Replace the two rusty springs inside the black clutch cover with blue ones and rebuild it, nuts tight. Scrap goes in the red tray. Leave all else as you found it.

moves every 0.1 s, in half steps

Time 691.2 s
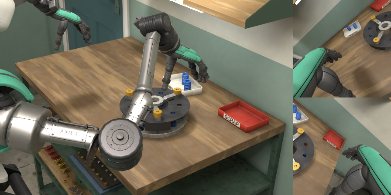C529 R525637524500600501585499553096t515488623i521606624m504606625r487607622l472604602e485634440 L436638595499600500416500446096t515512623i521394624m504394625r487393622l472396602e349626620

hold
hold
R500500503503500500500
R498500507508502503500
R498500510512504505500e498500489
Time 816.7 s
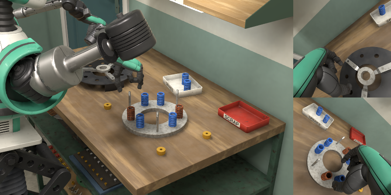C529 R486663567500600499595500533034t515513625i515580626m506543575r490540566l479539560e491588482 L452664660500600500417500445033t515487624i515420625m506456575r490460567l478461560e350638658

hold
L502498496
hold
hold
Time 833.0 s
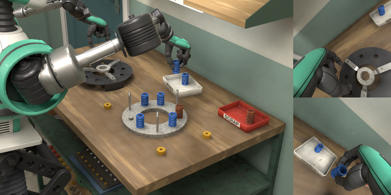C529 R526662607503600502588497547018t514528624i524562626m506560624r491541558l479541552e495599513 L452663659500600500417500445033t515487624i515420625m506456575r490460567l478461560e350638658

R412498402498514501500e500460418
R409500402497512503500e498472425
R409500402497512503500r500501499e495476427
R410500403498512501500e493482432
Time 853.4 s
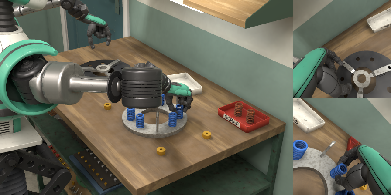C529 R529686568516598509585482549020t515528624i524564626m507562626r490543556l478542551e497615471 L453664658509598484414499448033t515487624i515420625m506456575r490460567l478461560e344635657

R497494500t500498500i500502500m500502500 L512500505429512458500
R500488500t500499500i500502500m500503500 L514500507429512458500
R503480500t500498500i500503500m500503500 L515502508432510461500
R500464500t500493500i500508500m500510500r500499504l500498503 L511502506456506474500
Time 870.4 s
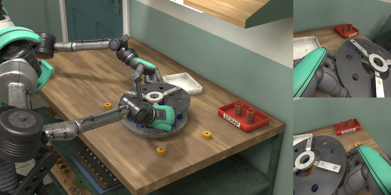C529 R511680543489569571599504512057t506498623i512596625m507544572r490540563l479539557e428634450 L503683596507565424401496488055t509501625i512407626m506455565r490458558l478459553e395664656

R497508508t509499502i503500501 L498508489i503499500m500501504r500501503l501501503
R495508507t509502502i503497501l500500501 L498510489t506501500i503499500
R495508507t509500501i504499501e504504502 L498506489m500500503r500500502l501501502
Rt508505501i504495501e501508502 L499502490r500500502l500501502
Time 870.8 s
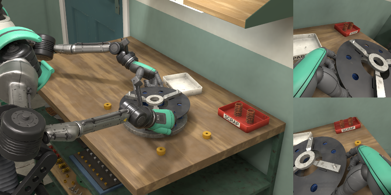C529 R511683543489569572599504512059t509496624i512597625m507544572r490541564l478539558e429634450 L503687596507565424401495487057t511502624i512404625m506456569r490459561l479460556e395665655

Rt506510501i504490501m500500499r500500499l501500499 L499494490t504500501i503500501m500500502
R495496507t505508501i503491501m500500497r500500497l501501498 Lt503500501r500500502
Rt505506501i503494501 Lm500500501
Rt505504501i503496501r500501498l500501498 Lm500500501
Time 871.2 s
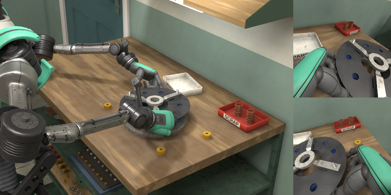C529 R511684543489569572599504512057t510497624i512595625m507544569r490541562l479540556e429634450 L503688596507565424401495487060t512504624i512402625m506456571r490459563l478461557e395665655

R495500507503498497500t505503501i503497501l500500499 L499492490502500496500t503499501i503501501m500500501l500500501
R495510504506494495500t505498501i503503501m500500502r500500502l500499501 L498498491506498492500t503503500i503498500m500500502r500501501
R497514500505494493500t505493500i503508500m500500505r500499504l500500502 L496500495506498492500t504506499i504494499m500500502r500500502l500500502
R499510496503496495500t503491499i503508499r500499505l500500503 L497498500505498493500t504506499i504494499m500500502
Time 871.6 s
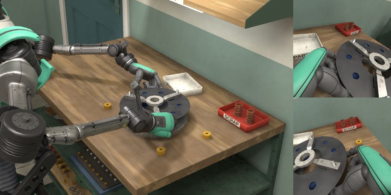C529 R511686543489567573599501514063t514494624i514601625m507544571r490541563l479540557e429635450 L503688596510566426401498486065t513508624i512399625m506456573r490460565l478461558e394666655

R501500489i502506499r500500502l500500502 L497494508t503506499i504495499r500500502
R501496480r500500501 L496492517t502504499i503497499m500500501
R502490477i500501500l500499501 L494488521
R503484479 L496484522t500501500
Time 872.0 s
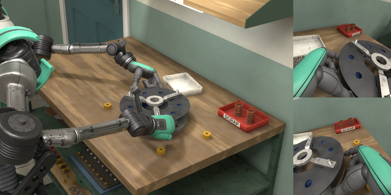C529 R511685540489567573599500514073t515488623i516607623m507544574r490540566l478539559e426636450 L502687599511567427401500485072t516514623i516396624m506457574r490460566l478461559e392666657

R502474485 L496476517t500499500i500498499
R502466490 L498470513i499497499
R500466494 L500466506i499497499
R500466497 L500464503
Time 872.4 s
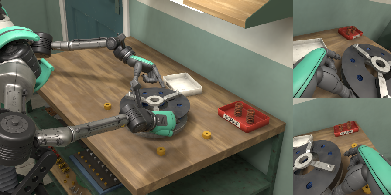C529 R511680537489567573599500514072t515488623i515606624m507544574r490540566l478539559e424636449 L502682601511567427401500485072t516513623i516396624m506457574r490460566l478461559e392664659

R500474500 L500474500
R500486500 L500486500
hold
hold
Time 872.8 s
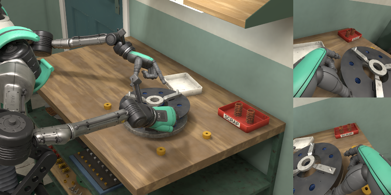C529 R511676537489567573599500514072t515488623i515606624m507544574r490540566l478539559e423636449 L502678601511567427401500485072t516513623i515395624m506457574r490460566l478461559e393663659

hold
Rm500500501
Ri502500500m499501512
Ri505500500m498512533
Ri507500500m499541547
Ri506502500m501555537
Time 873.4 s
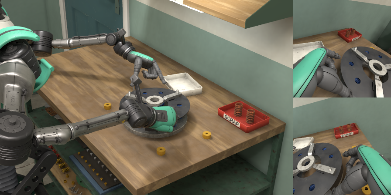C529 R511676537489567573599500514076t515487623i520602625m505555608r490540566l478539559e423636449 L502678601511567427401500485072t516513623i515395624m506457574r490460566l478461559e393663659

Rm502548518
Rm501528503
hold
hold
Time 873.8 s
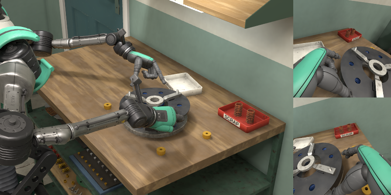C529 R511676537489567573599500514096t515488623i523605625m506605626r490540566l478539559e423636449 L502678601511567427401500485072t516513623i515395624m506457574r490460566l478461559e393663659

R507476502492486499500t500505502i500494501m500494500 L497472503506498500500
R518454505483472496500t500511502i500488501m500489500 L492444507513494502500e508466522
R540446510475460493500t500511501i500489500m500489499 L479424521522488504500
R560460514470452489500t500512501m500489500 L460430540528486508500
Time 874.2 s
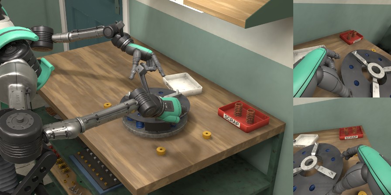C529 R515670537480574564595500530084t515495624i523593626m506596625r490540566l478539559e431634450 L500670603513573433402500481072t516513623i515395624m506457574r490460566l478461559e394658663

R575474519468448485500t500508500i500493499m500488500 L437448565531484508500
R579488521471448482500i500489500m500488500 L422472584533482511500
R580496518473450481500t499502498i500488500m500490500 L413490595535482512500
R578498517475450477500t499507499i500495500m500495500 L411494596536482514500e431462549
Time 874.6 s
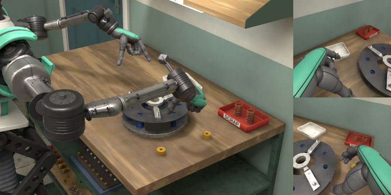C529 R530667540470588538579500562063t515504625i523582625m506582625r490540566l478539559e455625461 L486663619516587453405500469072t516513623i515394624m506457574r490460566l478461559e384650673

R575506516476450476500t500510500i500497500m500497500 L410498595534482515500e432460544
R574514518479450473500t500503500i500498500m500497500 L411498593536482517500
R566532514482450470500t500501500i500499500m500499500 L413500595534482518500
R556546512484450469500 L416500592533482519500
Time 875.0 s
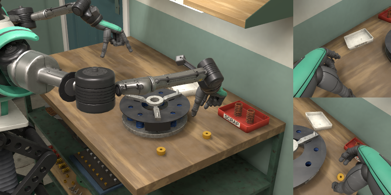C529 R545670543477596514553500585053t515511625i523579625m506578625r490540566l478539559e471618476 L469663639512597477410501457072t516513623i515394624m506457574r490460566l478461559e371643681

R539560508485450468500t500506500i500497500m500498500 L422500584530482519500
R524568506488452468500t500502500i501500500m500501500e523510538 L431500573526486517500
R511566501493462474500t500503500i500499500m500499500e509512519 L445500561520488514500
R502554499497472481500i500501500m500502500e505512509 L457500548516492512500
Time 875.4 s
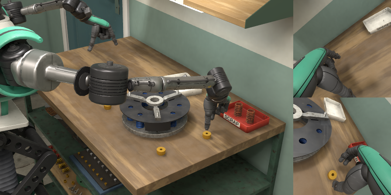C529 R551684544495600501523500597049t515514625i524578625m506578625r490540566l478539559e476620485 L455663655503600495415500447072t516513623i515394624m506457574r490460566l478461559e360639684

R499532498499486490500i500501500 L476500527509494508500
hold
L498500501501500502500
hold
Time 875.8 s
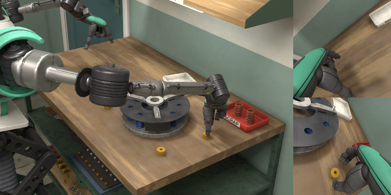C529 R551688544500600500517500599050t515514625i524579625m506580625r490540566l478539559e477621486 L452663659500600500416500445072t516513623i515394624m506457574r490460566l478461559e358638685

hold
R499510498t500505500i500495500m500495500
R496520498
R496526498t500505500i500495500m500495500
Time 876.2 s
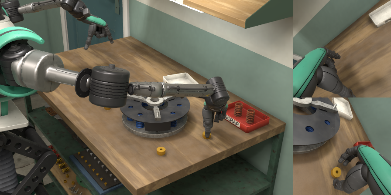C529 R551690544499600500517500598042t515518625i524575625m506575625r490540566l478539559e477622486 L452663659500600500416500445072t516513623i515394624m506457574r490460566l478461559e358638685

R499524498t500504500i500495500m500495500
R499520498t500504500i500495500m500495500
R500514500t500504500i500495500m500495500
Rt500504500i500495500m500495500
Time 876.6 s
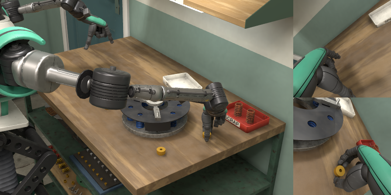C529 R551694543499600500518500598031t515523625i524569625m506569625r490540566l478539559e477624486 L452663659500600500416500445072t516513623i515394624m506457574r490460566l478461559e358638685

R500502500t500505500i500495500m500495500
Rt500505500i500495500m500495500
Rt500505500i500495500m500495500
Rt500505500i500495500m500495500
Rt500500499i500499500m500495500
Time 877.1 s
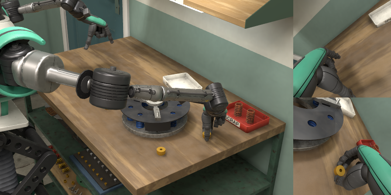C529 R551694543500600500517500598022t515527625i524564626m506563626r490540566l478539559e477624486 L452663659500600500416500445072t516513623i515394624m506457574r490460566l478461559e359638685

Rt500506498i499497499m500498499
Rt501515496i499494498m500496497r500500498l501501498
Rt501517496i499492498m500496497r500500497
R500496500l501501497
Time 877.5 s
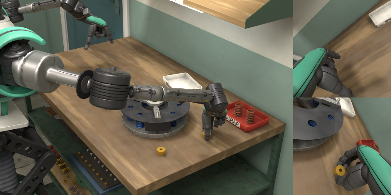C529 R551694543499600500517500598019t515529624i524564626m506562625r490540564l479540558e477624486 L452663659500600500416500445072t516513623i515394624m506457574r490460566l478461559e359638685

R500490500i499491497m500494498r500500497
R498476501500494500500r500500497l500500498
R498456501500482500500i498491497l500500498
R497434505500468500500t502514496r500500497l500500498
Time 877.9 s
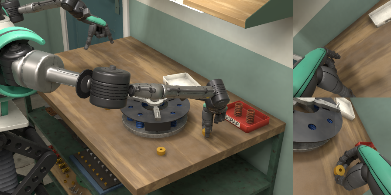C529 R551690543500600500512500599019t515529624i524563626m506562625r491540561l479540555e477623486 L452663659500600500416500445072t516513623i515394624m506457574r490460566l478461559e358638685

R493418514500454500500t502515496l500501498
R484412533500442500500t503517495i498490497m500493497r500501497l500501498e523474554
R471412555500432500500t503519494i498489497m500492497l500501498e526472570
R458426577501426502500t503520494l500501498e524476582
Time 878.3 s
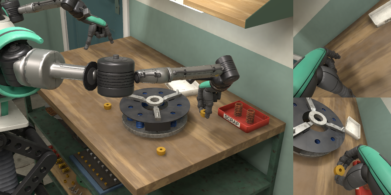C529 R548674549500600500475500597018t515529624i524564626m506562625r491541558l479541552e481618495 L452663659500600500416500445072t516513623i515394624m506457574r490460566l478461559e359638685

R448450593501424502500i498488496r499501499e522482592
R442476604498424501500
R440490605498426501500
R444498597500432503500r500501499
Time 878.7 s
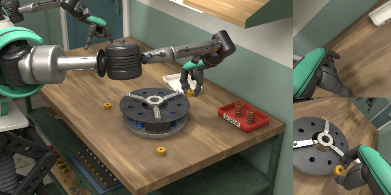C529 R537667569500600500430501571018t516529624i523564626m506561625r490542557l478542551e485616514 L452663659500600500416500445072t516513623i515394624m506457574r490460566l478461559e359638685

R450500586501440502500
R460508570500450500500
R471518549500462500500
R484520527500476500500
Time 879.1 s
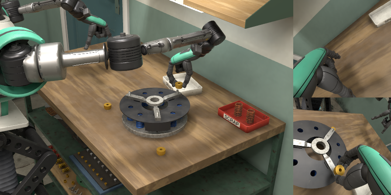C529 R529669584500600500409500542018t516529624i523564626m506561625r490542556l478542551e484619532 L452663659500600500416500445072t516513623i515394624m506457574r490460566l478461559e359638685

R494512511
R498502501
hold
hold
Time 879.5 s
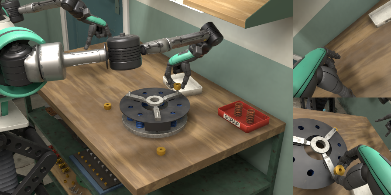C529 R528671585500600500407500537018t516529624i523564626m506561625r490542556l478542551e484620534 L452663659500600500416500445072t516513623i515394624m506457574r490460566l478461559e359638685

R502500499
hold
R502506499t501519494i499488496r500501500
R502508499
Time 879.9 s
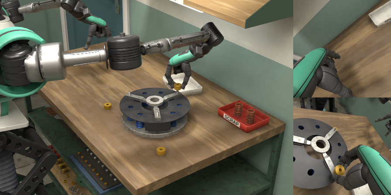C529 R528671585500600500407500538018t516529624i524564626m506561625r490542556l478542551e484620534 L452663659500600500416500445072t516513623i515394624m506457574r490460566l478461559e359638685

R500510500
R500508500
hold
hold
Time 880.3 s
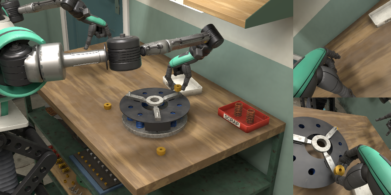C529 R528672585500600500407500538018t515529624i524563625m506561625r490543556l478542551e484621535 L452663659500600500416500445072t516513623i515394624m506457574r490460566l478461559e359638685

R500506500
hold
hold
R500504503
R498504504
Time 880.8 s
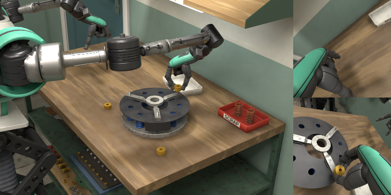C529 R528672585500600500407500538018t515529624i524563625m506561625r490543556l478542551e484621535 L452663659500600500416500445072t516513623i515394624m506457574r490460566l478461559e359638685

R497506503
R496504498e502490493
R496498495t503520494e503492492
R499496493e502496493
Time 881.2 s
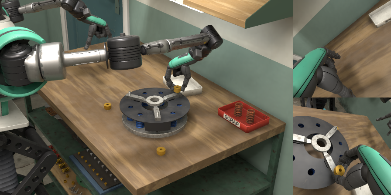C529 R528673585500600500407500538018t514529624i524563625m506561625r490543556l478542551e484620534 L452663659500600500416500445072t516513623i515394624m506457574r490460566l478461559e358638685

R502498493e500502500
R505498493
R505498496
R506498498
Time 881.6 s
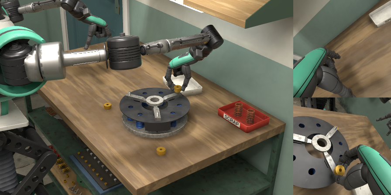C529 R528673585500600500407500537018t514530624i524563625m506562625r490543556l478542551e484620535 L452663659500600500416500445072t516513623i515394624m506457574r490460566l478461559e358638685

R504498502
R503500503t505519494
R500500503
R497500503
